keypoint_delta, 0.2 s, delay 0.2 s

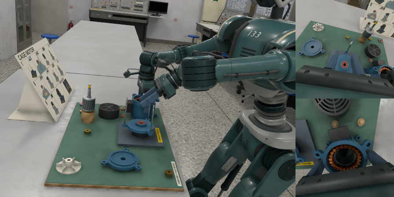R 33 472 1189, 0 100 0, -24 0 97, 110. L 27 373 977, -74 67 -7, -9 0 100, 39. Base. Camera 540, 4 35 94, 99 -11 0

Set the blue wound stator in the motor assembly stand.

R500517500500499500500499500 L475480427508514476525513479 B500500500
